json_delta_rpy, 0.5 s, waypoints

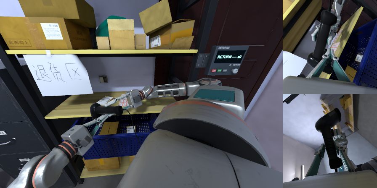R 423 -348 151, 37 93 -5, -34 8 -94, 39. L 454 -330 101, 13 -99 -1, -34 -4 -94, 0. Camera 93 -80 434, 43 -78 -45, -88 -48 0

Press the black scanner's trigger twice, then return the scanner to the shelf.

{"right": {"position": {"x": -10.7, "y": -46.7, "z": -5.3}, "rotation": {"roll": -10.3, "pitch": 1.0, "yaw": -4.7}, "grip": 0.21}, "left": {"position": {"x": -20.7, "y": 85.5, "z": -25.5}, "rotation": {"roll": -0.4, "pitch": 0.0, "yaw": 0.3}, "grip": 0.24}}
